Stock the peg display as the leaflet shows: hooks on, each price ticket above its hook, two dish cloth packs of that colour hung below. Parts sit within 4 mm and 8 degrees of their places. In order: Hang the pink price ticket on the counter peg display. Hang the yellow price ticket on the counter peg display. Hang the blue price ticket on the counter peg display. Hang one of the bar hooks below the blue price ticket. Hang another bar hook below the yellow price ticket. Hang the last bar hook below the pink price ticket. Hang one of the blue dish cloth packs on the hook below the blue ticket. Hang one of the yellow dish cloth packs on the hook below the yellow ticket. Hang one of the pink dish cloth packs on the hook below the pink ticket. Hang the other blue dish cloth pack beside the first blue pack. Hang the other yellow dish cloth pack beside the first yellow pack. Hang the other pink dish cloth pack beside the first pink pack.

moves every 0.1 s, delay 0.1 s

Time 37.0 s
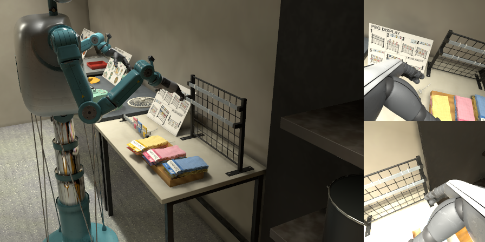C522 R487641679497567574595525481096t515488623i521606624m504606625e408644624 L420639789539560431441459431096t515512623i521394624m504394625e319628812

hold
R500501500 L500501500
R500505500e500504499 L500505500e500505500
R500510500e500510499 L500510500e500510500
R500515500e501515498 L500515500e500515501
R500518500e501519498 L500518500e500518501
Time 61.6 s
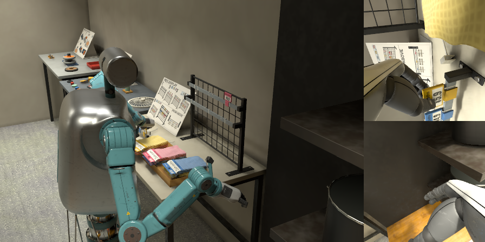C522 R544705562506567574592525471096t515488623i521606624m504606625e461707513 L446732796468561573410504457002t515464624i521447626m504447626e398645737

L500500500
Lt501489496i499508497m500505498
hold
hold
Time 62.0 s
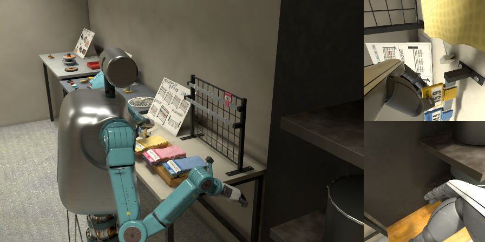C522 R544705562506567574592525471096t515488623i521606624m504606625e461707513 L446732796468561573410504457000t515462624i521447625m504447625e398645737

L500491500
L500482500
L500475500
L503472499
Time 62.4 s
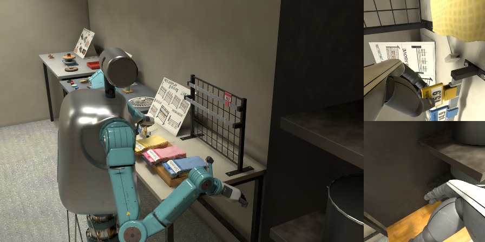C522 R544705562506567574592525471096t515488623i521606624m504606625e461707513 L446728796468561573410504457000t515462624i521447625m504447625e398642736

L512467494
L523463487
L532463482
L538465480
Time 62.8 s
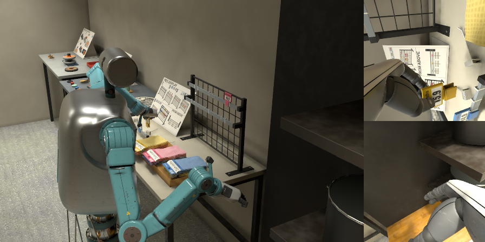C522 R544705562506567574592525471096t515488623i521606624m504606625e461707513 L453713792468561573410504457000t515462624i521447625m504447625e396633736

L539467479
L539467478
L539467478
L540467478
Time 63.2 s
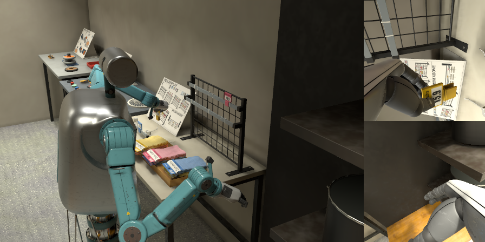C522 R544705562506567574592525471096t515488623i521606624m504606625e461707513 L469699783468561572410503457000t515462624i521447625m504447625e397635736

L540467478
L539467478
L539466479
L540466479
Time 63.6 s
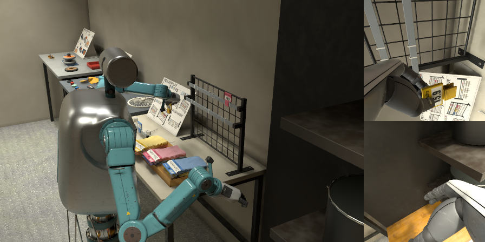C522 R544705562506567574592525471096t515488623i521606624m504606625e461707513 L486685774468561572410503457000t515462624i521447625m504447625e406648738

L540467478
L539467478e553516492
L539466478e553506490
L540466478
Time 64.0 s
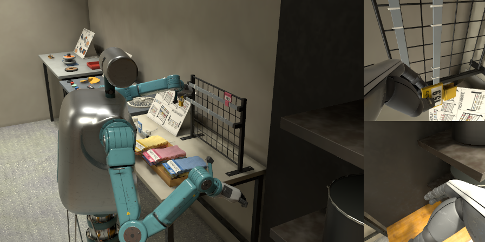C522 R544705562506567574592525470096t515488623i521606624m504606625e461707513 L503671765468561572410503457000t515462624i521447625m504447625e426660736

L540467477
L539467477
L539467478
L539467479500500500500
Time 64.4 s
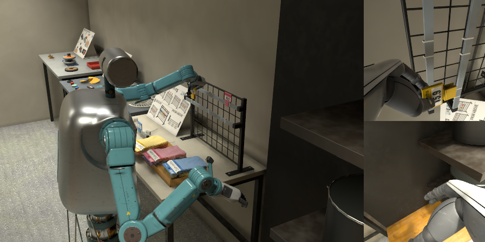C522 R544705562506567574592525470096t515488623i521606624m504606625e461707513 L520657755468561572410503457000t515462624i521447625m504447625e448658729

L540469480
L539474483
L536490494
L530505505
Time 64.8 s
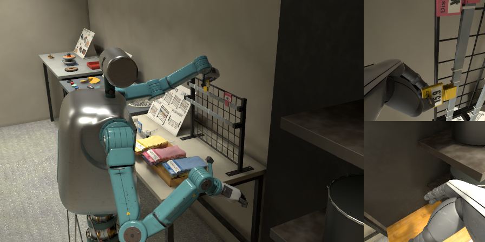C522 R544705562506567574592525470096t515488623i521606624m504606625e461707513 L536645748467561572410503457000t515462624i521447625m504447625e467649718

L518508508
hold
hold
hold
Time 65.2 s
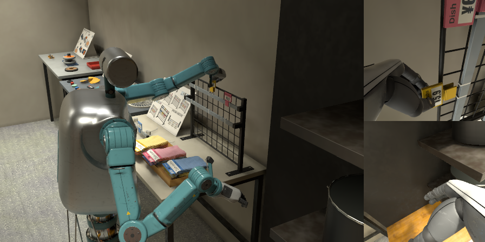C522 R544705562506567574592525471096t515488623i521606624m504606625e461707513 L542647750467561572410503457000t515462624i521447625m504447625e472647713

hold
L500501500
L500501500
L499502501500502502500
L498503502501504503500
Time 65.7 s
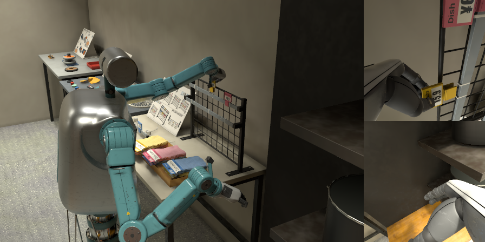C522 R544705562506567574592525471096t515488623i521606624m504606625e461707513 L542647750468561572410503457000t515462624i521447625m504447625e472647713

L498503501
L499503500500502501500
L500504500
L500505500500500500500
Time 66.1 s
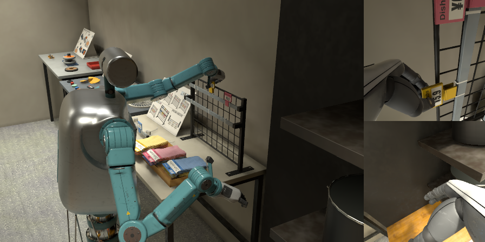C522 R544705562506567574592525471096t515488623i521606624m504606625e461707513 L542648750469560574408501461000t515462624i521447625m504447625e470648714

L500506500
L500506500
L500504500
L499501500500500499500
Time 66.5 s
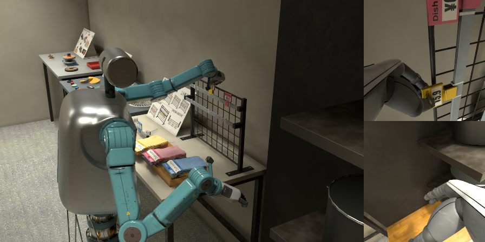C522 R544705562506567574592525471096t515488623i521606624m504606625e461707513 L542651750469560574408501461000t515462624i521447625m504447625e470650715

hold
L500500500
hold
L500502500t500485494i499509496m501506497
